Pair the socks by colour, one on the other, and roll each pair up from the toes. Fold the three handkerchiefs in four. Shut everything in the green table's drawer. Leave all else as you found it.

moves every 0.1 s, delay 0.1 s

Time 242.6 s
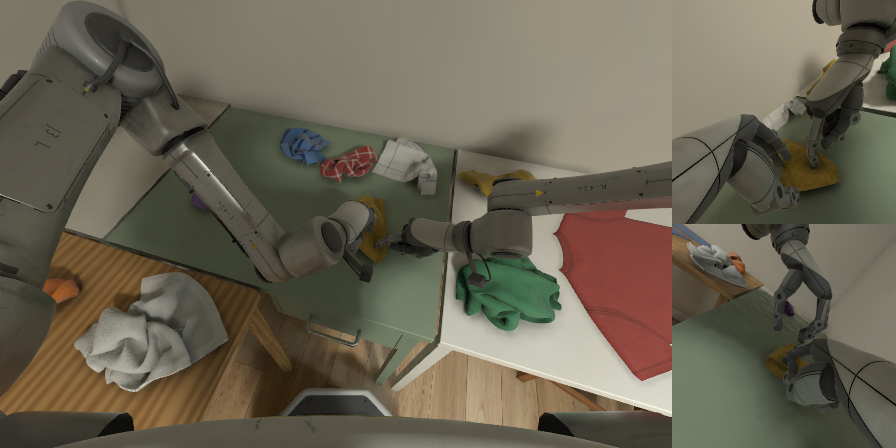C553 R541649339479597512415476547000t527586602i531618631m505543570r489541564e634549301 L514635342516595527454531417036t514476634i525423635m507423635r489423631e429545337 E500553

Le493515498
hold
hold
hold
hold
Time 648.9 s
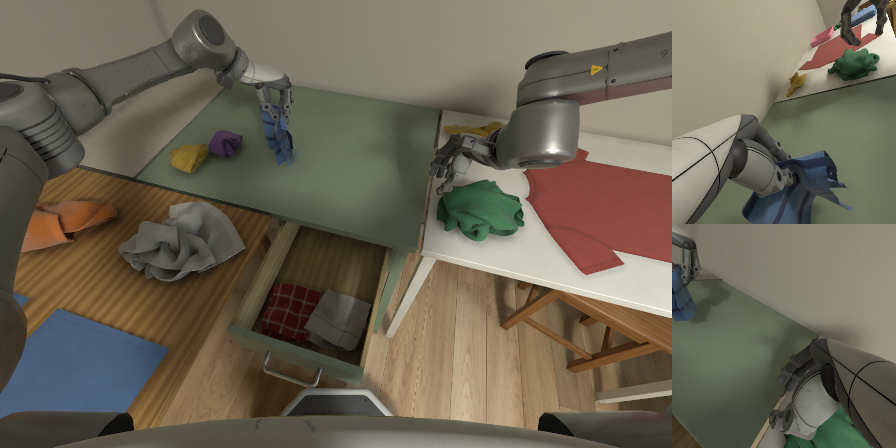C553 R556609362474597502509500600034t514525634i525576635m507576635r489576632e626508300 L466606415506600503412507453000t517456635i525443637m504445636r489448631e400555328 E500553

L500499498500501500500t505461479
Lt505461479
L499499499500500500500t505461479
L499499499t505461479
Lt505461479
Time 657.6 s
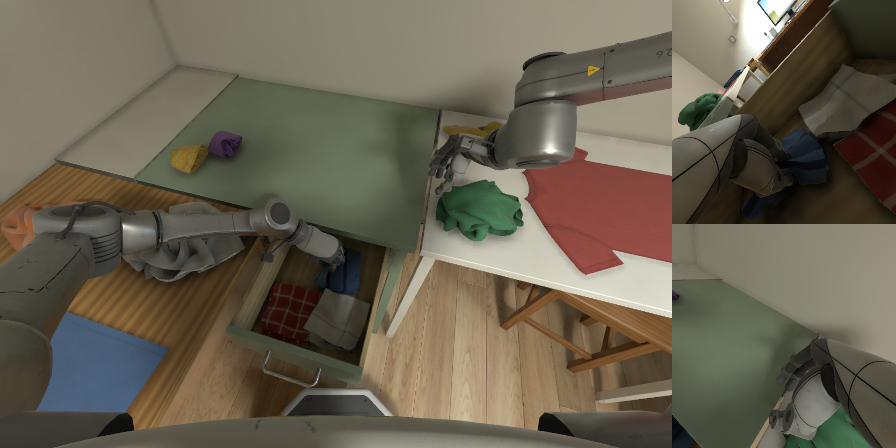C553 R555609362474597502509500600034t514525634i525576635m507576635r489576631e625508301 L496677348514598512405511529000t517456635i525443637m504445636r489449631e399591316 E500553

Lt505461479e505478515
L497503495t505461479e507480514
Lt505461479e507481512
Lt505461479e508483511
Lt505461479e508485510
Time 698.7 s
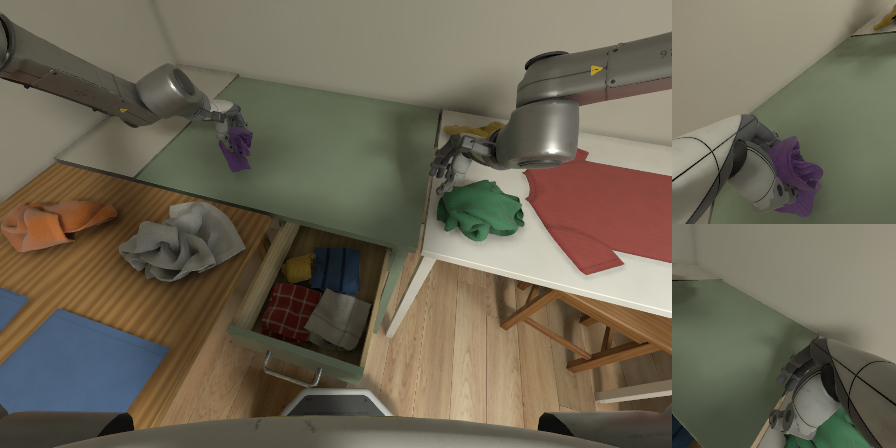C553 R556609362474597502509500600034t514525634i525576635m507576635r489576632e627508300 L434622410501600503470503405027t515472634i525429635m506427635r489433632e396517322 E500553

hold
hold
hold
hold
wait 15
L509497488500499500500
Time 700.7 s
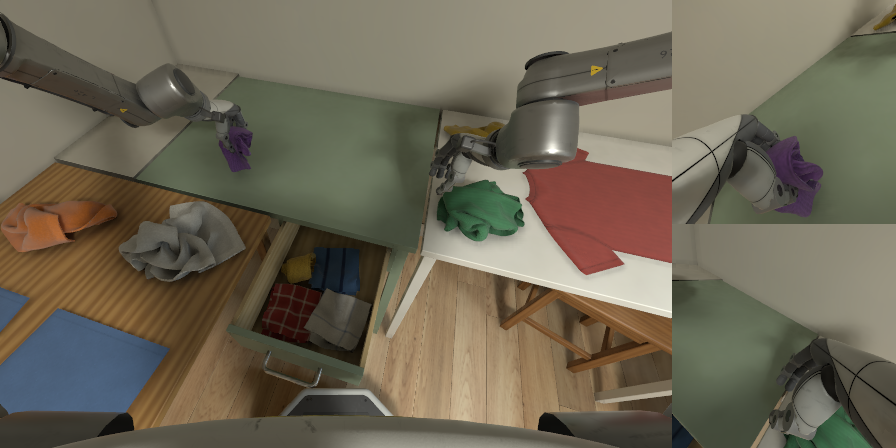C553 R556609362474597502509500600034t514525634i525576635m507576635r489576632e627508300 L434622410501600503470503405027t515472634i525429635m506427635r489433632e396517322 E500553

L518495477
L520494474500499500500e507484498
L518496476499499500500e504489498
L516498476499498501500e504490498
L518498474499498501500e505491499
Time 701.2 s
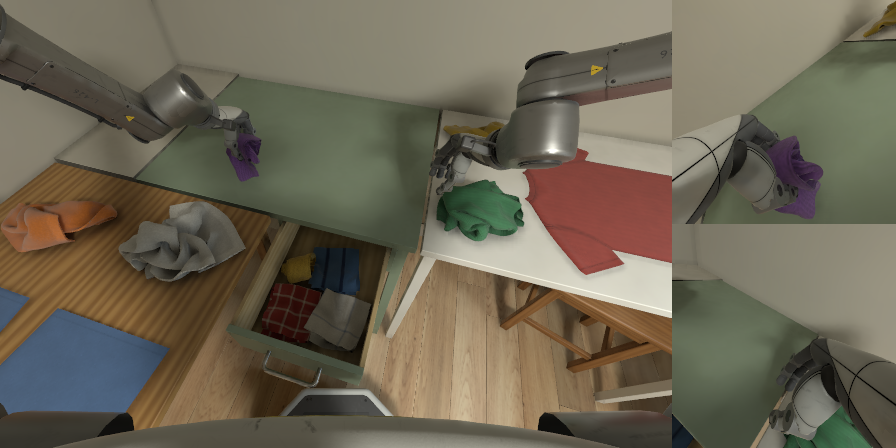C553 R556609362474597502509500600034t514525634i525576635m507576635r489576632e627508300 L444620398501600502473503404027t515472634i525429635m506427635r489433632e399509321 E500553

L519497472
L519497472499499500500
L519498472499498500500e500498499
L519499472e495504499
L518499472499499500500e493506499
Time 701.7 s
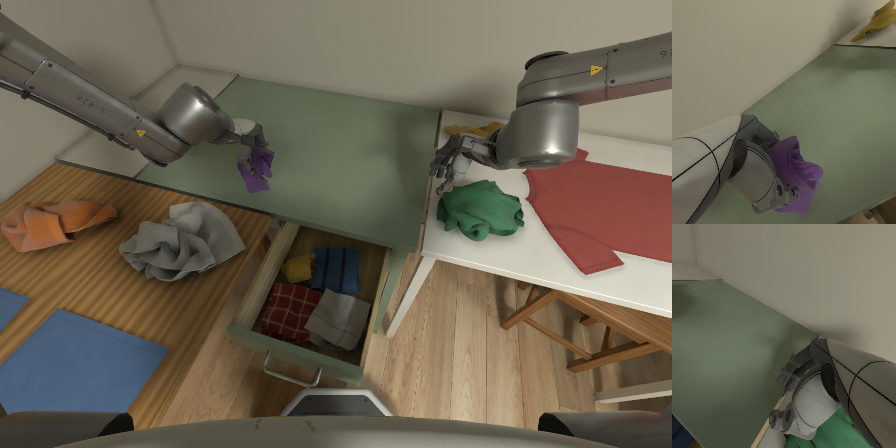C553 R555609362474597502508500600034t514525634i525576635m507576635r489576632e626508300 L454619383500600501475501403027t515472634i525429635m506427635r489433632e398506319 E500553

L517499472499499500500e494508500
L518500471499498500500e492511500
L518500470498498500500e492514501
L519500469498498500500e494517503
L520501468e494520504
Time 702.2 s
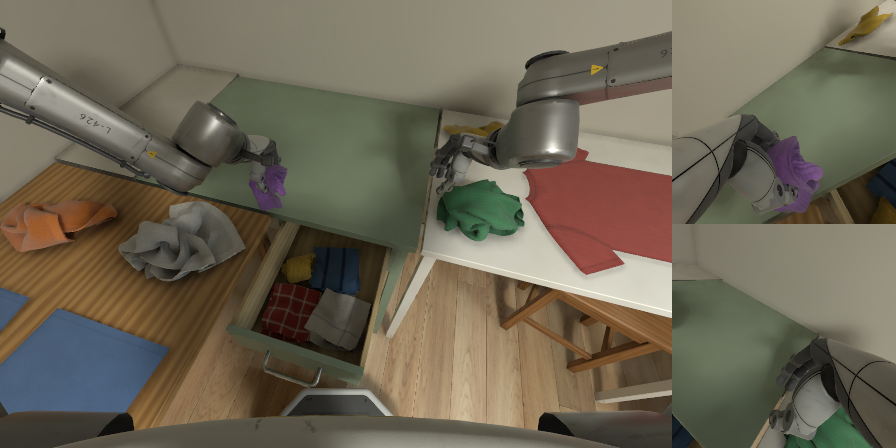C553 R556609362474597502509500600034t514525634i525576635m507576635r489576632e627508300 L464619368500600499479499402027t515472634i525429635m506427635r489433632e393512319 E500553

L519502467499499500500e495522505
L518503468498498500500e502518507
L517504469498498500500e509511509
L516504470498498500500
L513504474
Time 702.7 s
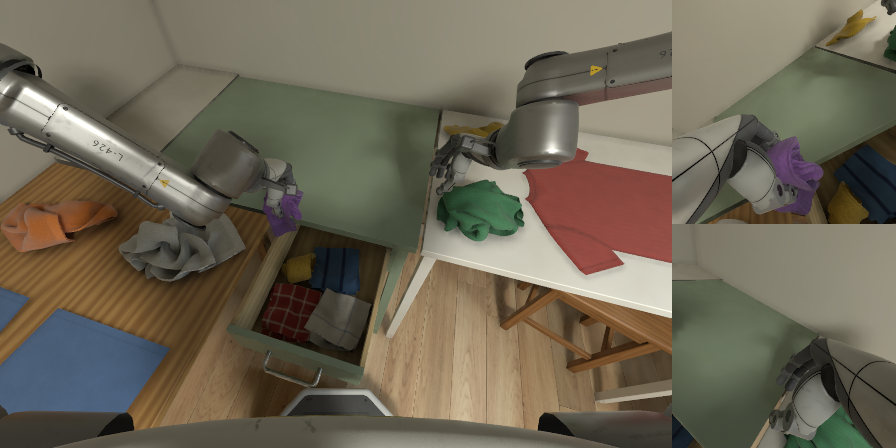C553 R556609362474597502509500600034t514525634i525576635m507576635r489576632e626508300 L473621352500600496482496402027t515472634i525429635m506427635r489433632e395520322 E500553

L509505478499498501500
L506506481
L504507484499500500500
L502509486
L500512487e504512504
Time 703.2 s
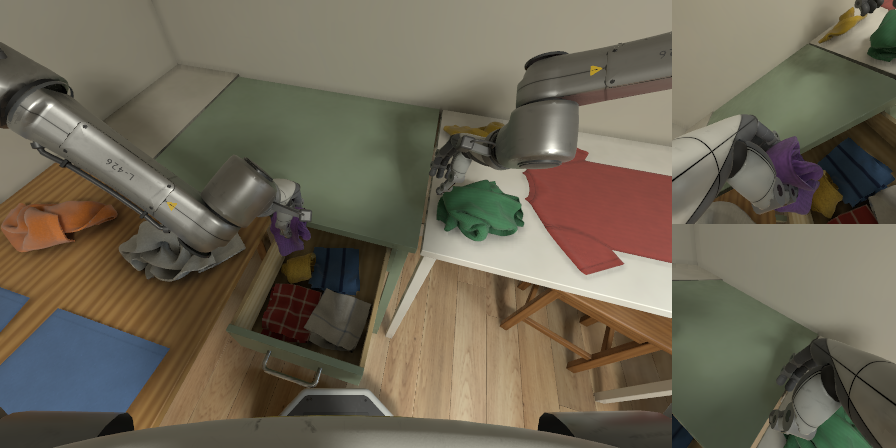C553 R555609362474597502509500600034t514525634i525576635m507576635r489576631e626508300 L476625342499600495484495401027t515472634i525429635m506427635r489433632e398525325 E500553

L500515488e505514505
L501518488e505518506
L501519490e504521505
L500521491e503521505
L499522492
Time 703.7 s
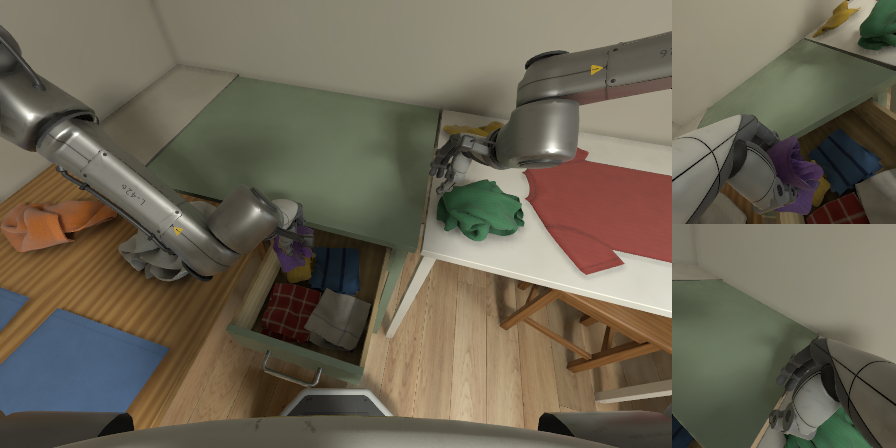C553 R556609362474597502509500600034t514525634i525576635m507576635r489576631e626508300 L477635337499600495484495402027t515472634i525429635m506427635r489433632e400534328 E500553

L498523493
L498519495
L499508498
hold
L500499499
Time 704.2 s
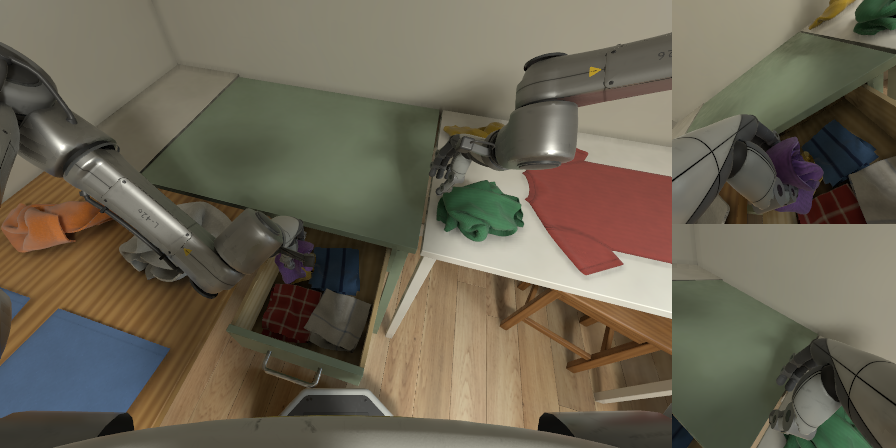C553 R556609362474597502509500600034t514525634i525576635m507576635r489576632e626508300 L477643335499600495484495402027t515472634i525429635m506427635r489433632e400542329 E500553

hold
hold
hold
L499499500
L498499500
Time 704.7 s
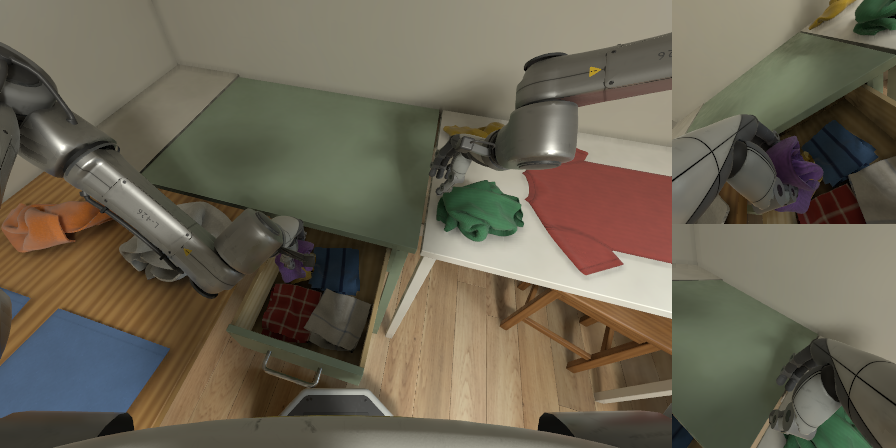C553 R556609362474597502509500600034t514525634i525576635m507576635r489576632e626508300 L477643335499600495484495402027t515472634i525429635m506427635r489433632e400542329 E500553

hold
L499500499
hold
hold
hold
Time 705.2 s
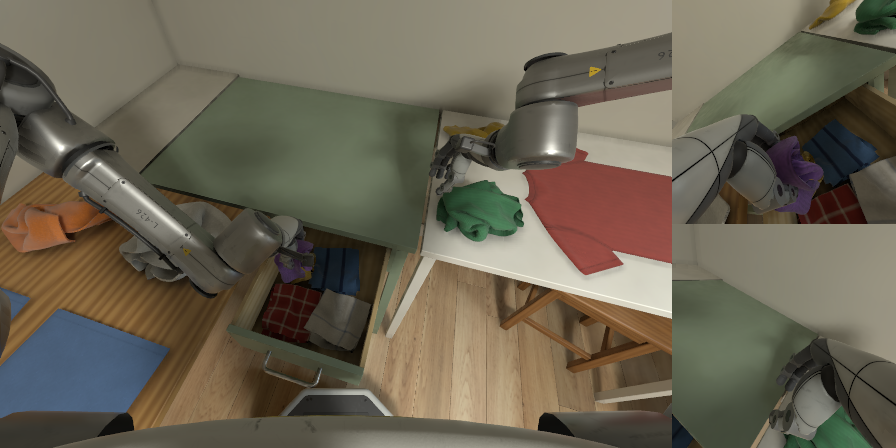C553 R556609362474597502509500600034t514525634i525576635m507576635r489576632e626508300 L476643336499600495484495402027t515472634i525429635m506427635r489433632e400542329 E500553

hold
hold
L500501499
L500511499e504508502
L499522498e504517501
L499526497
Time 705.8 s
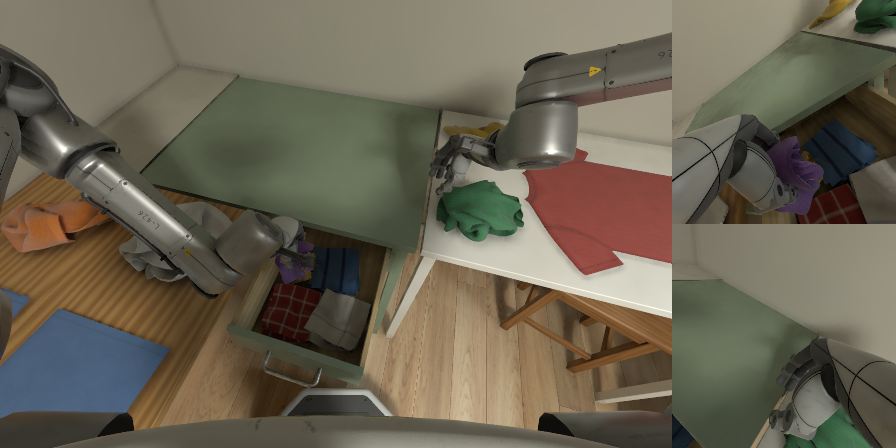C553 R556609362474597502509500600034t514525634i525576635m507576635r489576631e626508300 L476646336499600495483495402027t515472634i525429635m506427635r489433632e401546329 E500553

L499524497e497529497
L498521496e493530494
L498517495e494525494
L498513494e499516497
L498511493e500512498
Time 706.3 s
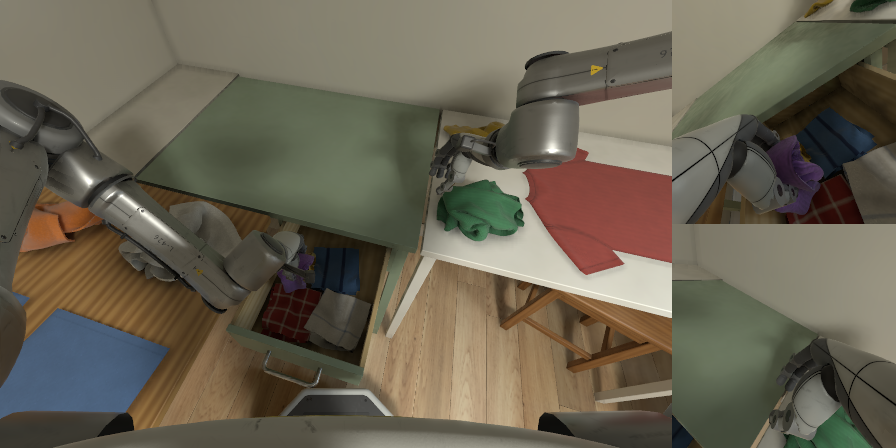C553 R556609362474597502509500600034t514525634i525576635m507576635r489576631e627508300 L476658334499600495484495401027t515472634i525429635m506427635r489433632e399558327 E500553

L498509492
L497508491
L497507490
L497507489
L496508488e494515493
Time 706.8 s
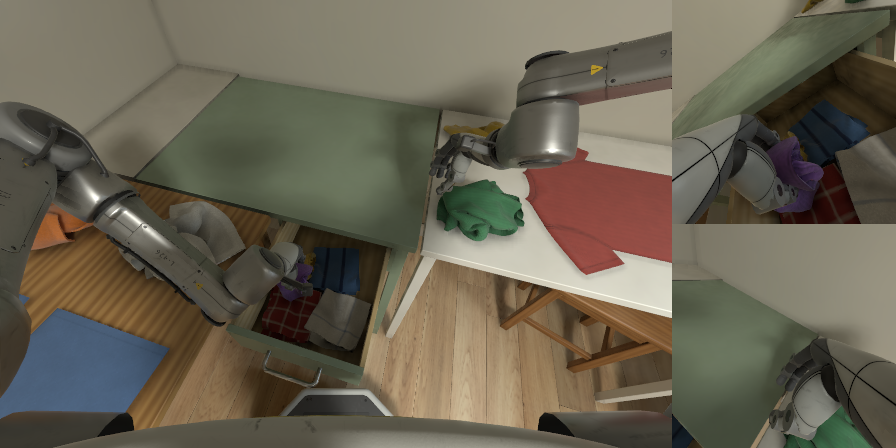C553 R556609362474597502509500600034t514525634i525576635m507576635r489576631e626508300 L475662330499600495484495401027t515472634i525429635m506427635r489433632e398564326 E500553

L496509488499500500500e490520489
L496509487
L496509486
L497509487
L497509487499500500500
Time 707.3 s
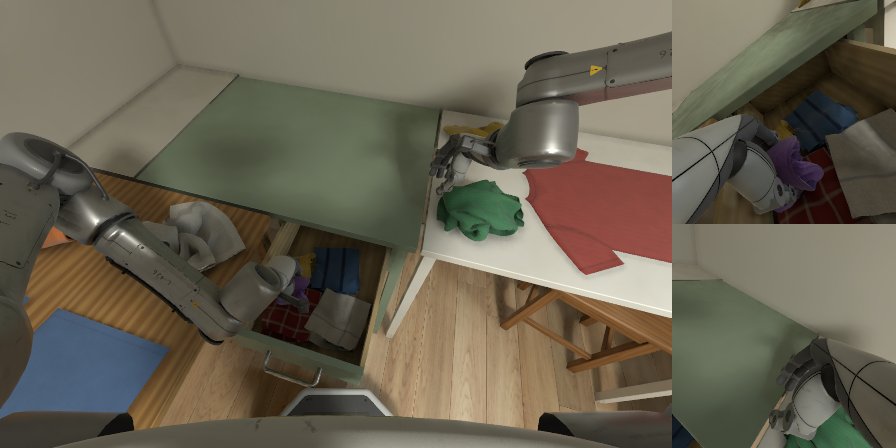C553 R556609362474597502509500600034t514525634i525576635m507576635r489576631e627508300 L473667323499600494484494402027t515472634i525429635m506427635r489433632e395573322 E500553

L496508488498500500500
L497508490498500500500
L497508490498500501500
L497508491498500501500
L498507492497500500500
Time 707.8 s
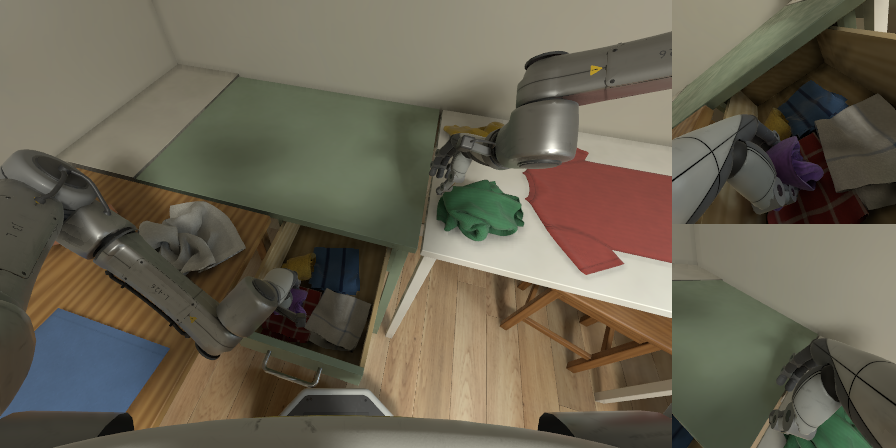C553 R556609362474597502509500600034t514525634i525576635m507576635r489576632e626508300 L471672318499600491484490402027t515472634i525429635m506427635r489433632e394577320 E500553

L498506493
L498504495499500500500e498505496
L499501497e498504497
hold
hold
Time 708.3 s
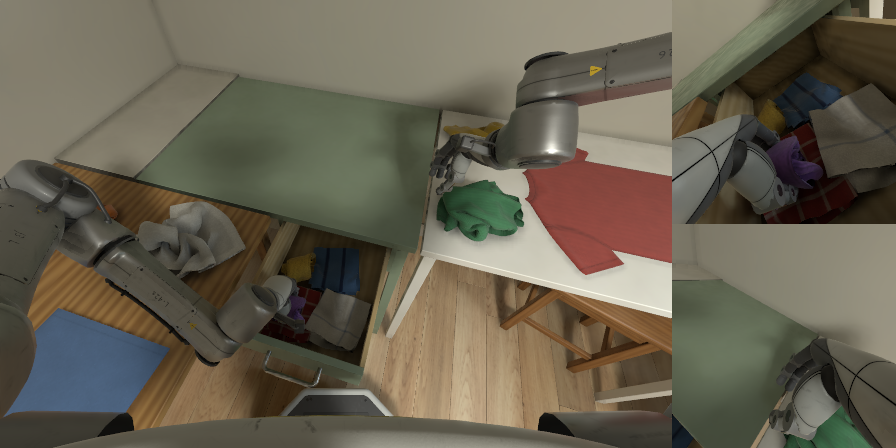C553 R556609362474597502509500600034t514525634i525576635m507576635r489576632e626508300 L471674315498599488484488402027t515472634i525429635m506427635r489433632e393579318 E500553

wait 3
L500499500t500501500i500499500
L500499501t499508501i500491501m500492501r500491501
Lt497519501i500479501m500480501r500479501
L500499501501500500500t496524500i500474500m500480501r500473500
Lt497518499i500481499m500482500
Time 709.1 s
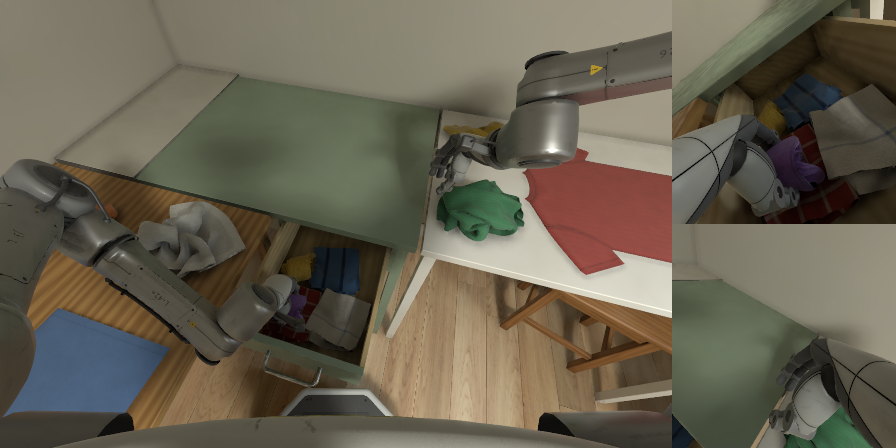C553 R556609362474597502509500600034t514525634i525576635m507576635r489576631e626508300 L471674316498599488484488402056t513485635i525413636m507413636r489417633e393578318 E500553

L500499500r500486499
L500498500501500500500r500493499
L500498501
hold
L500499500501500500500
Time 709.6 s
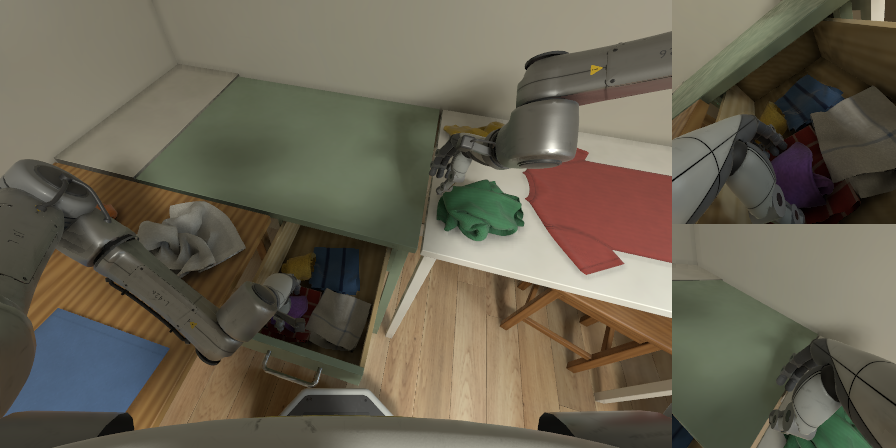C553 R556609362474597502509500600034t514525634i525576635m507576635r489576632e626508300 L471674317498599489484489402083t511499634i525400635m507400636r488399631e393578318 E500553

L500499500
L500498500502500499500
L500498501
hold
L500499500501500500500
